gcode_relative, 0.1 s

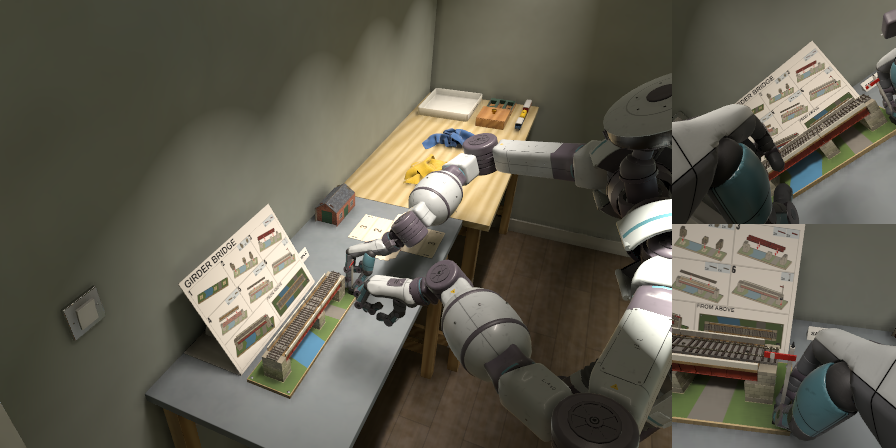R 785 -28 898, 19 37 -91, 92 -38 3, 0, tips 22 48 153, 25 68 155, 9 56 79. L 679 231 1023, 35 1 -94, -92 18 -34, 8, tips 24 -38 133, 26 -78 135, 9 -55 92. Camera 505 1187 1939, 22 -81 -55, -97 -25 -2

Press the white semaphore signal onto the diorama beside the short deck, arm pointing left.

T1 G91 G1 X-0.3 Y0.1 Z-0.4
T1 M100 (thumb) -0.1 -4.7 0.8
T1 M100 (index) -0.4 5.0 1.3
T2 G91 G1 X0.0 Y0.0 Z0.0 A0.0 B0.0 C0.0 S8.6
